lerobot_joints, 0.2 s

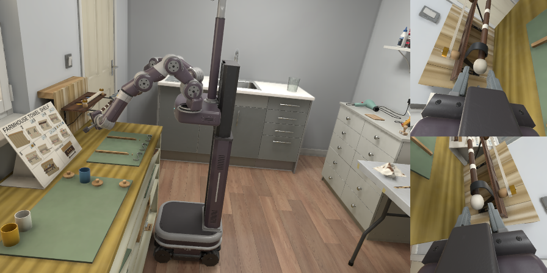R joints 33 69 19 60 -92 -76 -42, 600 -280 171, 60 76 -23, 35 0 94, 42. L joints 15 43 69 37 -76 -66 -43, 602 125 172, 61 -76 -23, -34 0 -94, 42. Torso joints 765. Base. Camera 35 1681 739, -4 -93 -37, -99 1 10
{"right_j1.pos": 33.0, "right_j2.pos": 68.7, "right_j3.pos": 19.3, "right_j4.pos": 60.2, "right_j5.pos": -92.5, "right_j6.pos": -76.0, "right_j7.pos": -41.7, "right_grip.pos": 45, "left_j1.pos": 14.7, "left_j2.pos": 42.5, "left_j3.pos": 68.7, "left_j4.pos": 36.7, "left_j5.pos": -76.1, "left_j6.pos": -66.3, "left_j7.pos": -42.8, "left_grip.pos": 45, "t1.pos": 764.8, "forward.pos": 0.0, "left.pos": 0.0, "turn_left.pos": 0.0}

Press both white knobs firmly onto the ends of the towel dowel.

{"right_j1.pos": 31.3, "right_j2.pos": 57.7, "right_j3.pos": 27.0, "right_j4.pos": 71.5, "right_j5.pos": -78.6, "right_j6.pos": -65.9, "right_j7.pos": -52.9, "right_grip.pos": 45, "left_j1.pos": 10.7, "left_j2.pos": 30.6, "left_j3.pos": 78.5, "left_j4.pos": 42.2, "left_j5.pos": -60.3, "left_j6.pos": -55.9, "left_j7.pos": -51.5, "left_grip.pos": 45, "t1.pos": 764.7, "forward.pos": -0.1, "left.pos": 0.2, "turn_left.pos": 0.0}
